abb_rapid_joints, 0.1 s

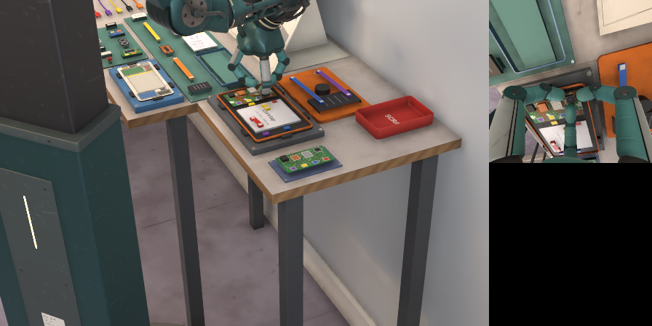R joints 25 19 70 36 -107 65, 438 -100 19, 0 0 -100, 8 -100 0, 21, tips 0 -19 136, 17 10 136, -16 9 136. Torso joints 770. Base. Camera -898 -745 836, 74 38 -56, 44 -90 -4
MoveAbsJ [25.2,18.6,69.8,35.9,-107.5,65.2], vmax, fine, tool0;
g_MoveTo 21.4;
Set_thumb [0.0,-18.9,136.1];
Set_index [16.6,9.6,136.2];
Set_middle [-16.4,9.4,136.0];
Set_torso [770.3];
Set_base [0.0,0.0,0.0];

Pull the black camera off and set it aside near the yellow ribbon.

MoveAbsJ [25.2,18.8,68.9,35.8,-106.8,65.0], vmax, fine, tool0;
g_MoveTo 22.0;
Set_thumb [0.0,-19.3,136.7];
Set_index [16.8,9.7,136.2];
Set_middle [-15.8,9.1,136.4];
Set_base [-0.1,0.0,0.0];
